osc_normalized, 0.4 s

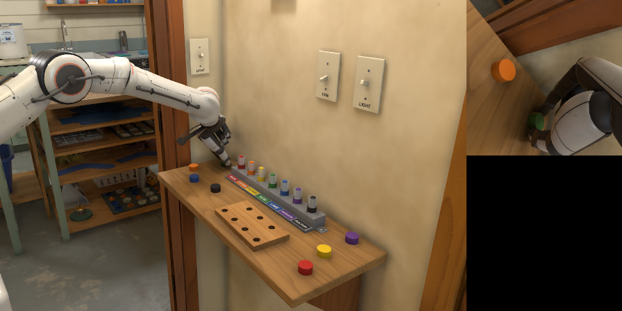R 902 203 24, 49 -13 -86, 25 97 -1, 13, tips 21 40 177, 22 89 179, 9 61 105, -14 57 93, -30 56 85. Camera 161 -786 528, 58 73 -37, 78 -62 -1

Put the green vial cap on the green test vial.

[-0.002, -0.001, 0.054, -0.001, 0.002, -0.014, 1.00, 0.005, 0.071, -0.016, 0.011, -0.063, -0.019, 0.001, 0.002, -0.045, 0.001, -0.001, -0.039, 0.005, 0.007, -0.039]
